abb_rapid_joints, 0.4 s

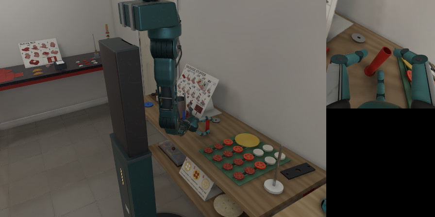R joints -45 -4 59 -155 -24 -101, 455 196 63, 96 -10 -27, -10 -99 0, 70, tips 0 -43 152, 38 22 153, -37 22 152. Torso joints 812. Base. Camera -398 -912 906, 39 79 -46, 88 -47 -5
MoveAbsJ [-45.3,-3.7,59.3,-154.9,-24.2,-100.6], vmax, fine, tool0;
g_MoveTo 69.8;
Set_thumb [0.0,-43.1,152.1];
Set_index [37.5,21.7,152.6];
Set_middle [-37.4,21.6,152.3];
Set_torso [811.7];
Set_base [0.0,0.0,0.0];

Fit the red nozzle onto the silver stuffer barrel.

MoveAbsJ [-45.4,-3.8,59.4,-154.8,-24.2,-100.7], vmax, fine, tool0;
g_MoveTo 44.3;
Set_thumb [0.0,-29.5,152.2];
Set_index [24.3,14.4,152.7];
Set_middle [-25.3,14.4,152.3];
